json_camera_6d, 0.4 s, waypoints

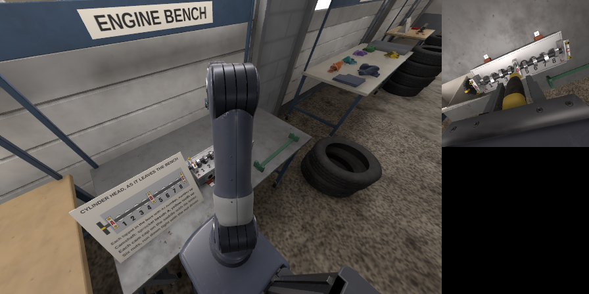R -13 -142 737, 0 67 74, 83 -41 37, 45. Base. Head -40 48. Camera 778, 0 -67 -74
{"arm": {"position": [-0.013, -0.142, 0.737], "rotation": [-0.551, -0.620, 0.559, 0.835, -0.411, 0.367], "gripper": 0.045}, "base": [0.000, 0.000, 0.000], "head": [-0.704, 0.837]}

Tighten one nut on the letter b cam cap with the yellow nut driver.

{"arm": {"position": [-0.013, -0.142, 0.737], "rotation": [-0.999, -0.034, 0.032, 0.047, -0.743, 0.667], "gripper": 0.045}, "base": [0.000, 0.000, 0.000], "head": [-0.701, 0.837]}
